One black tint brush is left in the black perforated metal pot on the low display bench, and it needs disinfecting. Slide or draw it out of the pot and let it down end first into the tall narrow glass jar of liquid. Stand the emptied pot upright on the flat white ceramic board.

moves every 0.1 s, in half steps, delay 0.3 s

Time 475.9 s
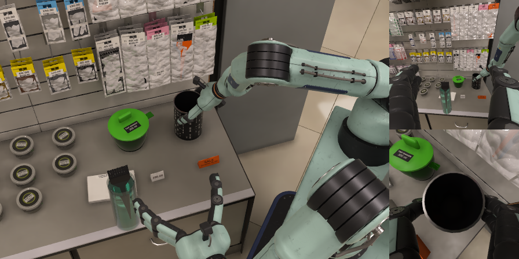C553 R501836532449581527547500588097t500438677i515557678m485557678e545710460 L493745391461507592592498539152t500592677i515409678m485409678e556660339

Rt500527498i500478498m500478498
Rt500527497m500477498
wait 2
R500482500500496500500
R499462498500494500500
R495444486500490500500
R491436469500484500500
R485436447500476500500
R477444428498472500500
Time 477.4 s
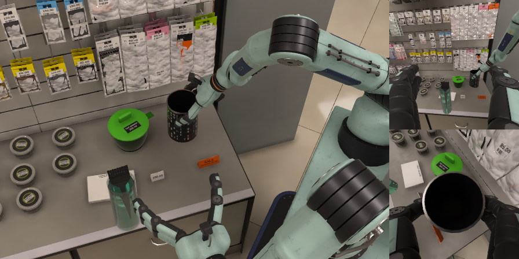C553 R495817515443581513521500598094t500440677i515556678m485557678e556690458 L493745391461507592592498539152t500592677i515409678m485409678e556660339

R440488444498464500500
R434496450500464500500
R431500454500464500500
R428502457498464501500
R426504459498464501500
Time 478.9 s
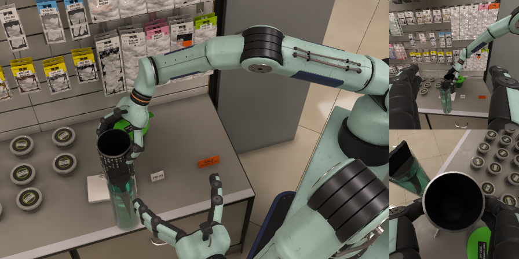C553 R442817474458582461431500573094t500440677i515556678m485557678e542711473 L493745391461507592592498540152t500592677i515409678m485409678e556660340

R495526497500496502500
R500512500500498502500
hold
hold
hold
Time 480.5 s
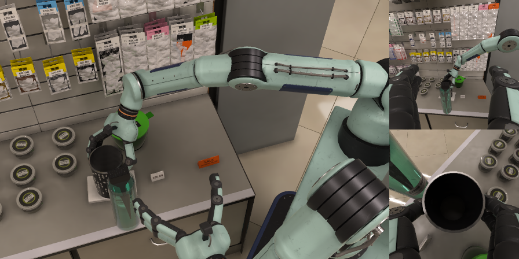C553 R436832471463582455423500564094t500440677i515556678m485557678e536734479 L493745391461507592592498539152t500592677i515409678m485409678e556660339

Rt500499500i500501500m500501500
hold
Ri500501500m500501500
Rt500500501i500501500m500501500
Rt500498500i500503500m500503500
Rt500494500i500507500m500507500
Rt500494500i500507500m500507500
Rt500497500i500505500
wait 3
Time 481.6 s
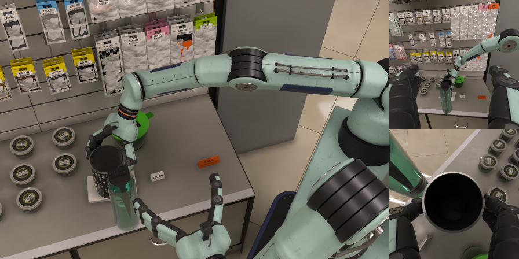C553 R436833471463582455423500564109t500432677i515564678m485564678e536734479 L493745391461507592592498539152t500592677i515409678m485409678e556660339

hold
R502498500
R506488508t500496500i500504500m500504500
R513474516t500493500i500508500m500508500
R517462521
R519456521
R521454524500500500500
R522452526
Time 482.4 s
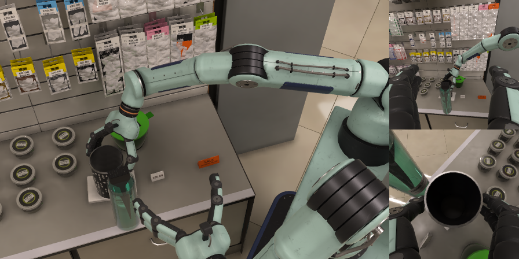C553 R437830473463581455423500564118t500428677i515570679m485570678e537730480 L493745391461507592592498539152t500592677i515409678m485409678e556660339

R525444531e515448506
R527438534e517448506
R527440534e518450509
R524448529
R519458523
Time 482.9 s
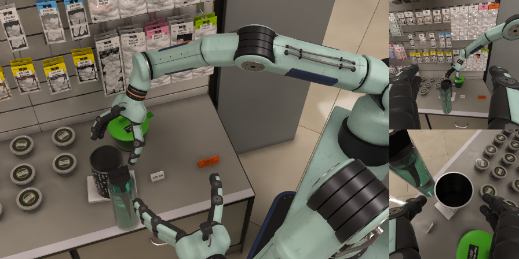C553 R443817480462581455423499564126t500425677i515573678m485574678e540716481 L493745391461507592592498539152t500592677i515409678m485409678e556660339

R514472518
R506484510
hold
hold
hold
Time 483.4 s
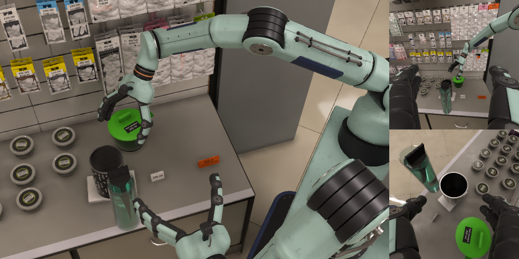C553 R449805487463581456423499564126t500425677i515573678m485574678e545705484 L493745391461507592592498539152t500592677i515409678m485409678e556660339

hold
hold
hold
hold
hold
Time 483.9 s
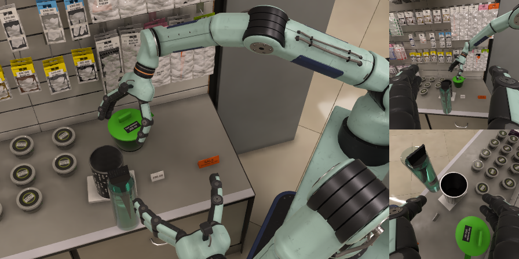C553 R449804487463581455423500564126t500425677i515573678m485574678e545705484 L493745391461507592592498539152t500592677i515409678m485409678e556660339

hold
hold
hold
hold
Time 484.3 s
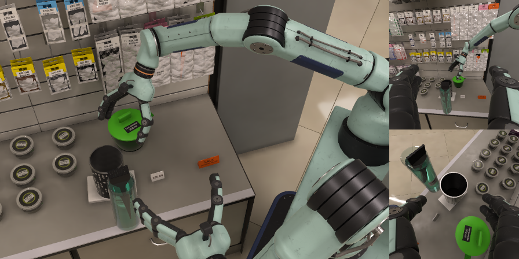C553 R449804487463581455423500564126t500425677i515573678m485574678e545705484 L493745391461507592592498539152t500592677i515409678m485409678e556660339

hold
hold
hold
hold
hold
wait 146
done
